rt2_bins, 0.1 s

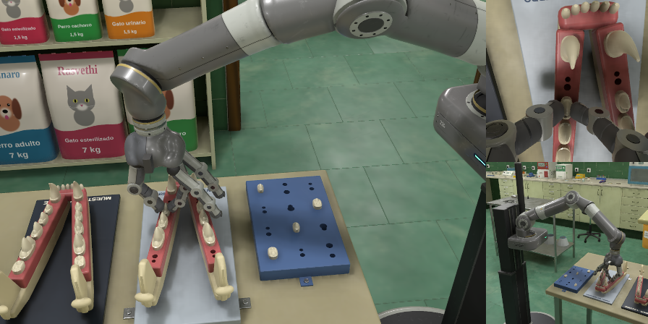R 715 -102 1041, -4 2 -100, -95 31 5, 4, tips 0 -15 175, 30 106 171, 0 12 179, -30 105 171. Base. Camera 762 763 1754, -19 -79 -59, -97 25 -2

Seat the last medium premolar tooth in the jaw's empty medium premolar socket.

0 128 128 132 128 127 128 255 128 128 128 128 128 128 128 128 128 128 128 128 128 128 128
